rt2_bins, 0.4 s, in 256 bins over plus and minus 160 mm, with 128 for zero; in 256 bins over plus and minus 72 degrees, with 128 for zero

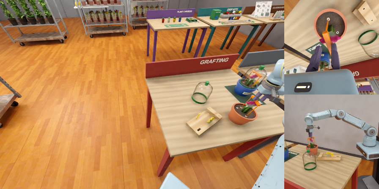R 739 22 204, 2 0 -100, -50 86 -1, 27. Base. Camera 2 236 680, 54 44 -72, 63 -77 0

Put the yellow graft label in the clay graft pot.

0 120 137 139 127 129 138 160 128 128 128
